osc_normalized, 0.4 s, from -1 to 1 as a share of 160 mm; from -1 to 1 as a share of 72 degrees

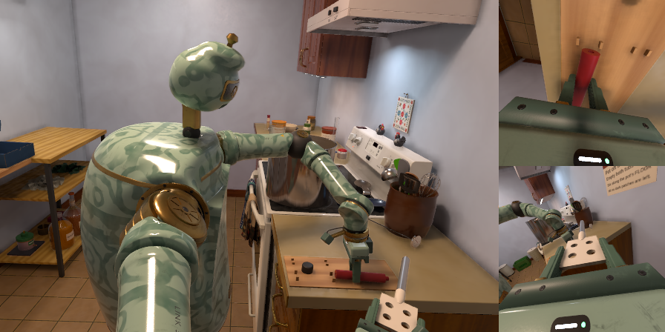R 446 -222 189, 47 88 -1, 88 -47 -12, 63. L 506 138 20, 13 -1 -99, 6 100 0, 25. Base. Camera 170 -693 597, 1 95 -30, 100 0 6

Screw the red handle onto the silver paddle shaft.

[0.000, 0.002, 0.000, -0.002, -0.004, 0.000, 0.03, 0.005, -0.003, 0.050, 0.000, 0.000, 0.000, 1.00, 0.000, 0.000, 0.000]
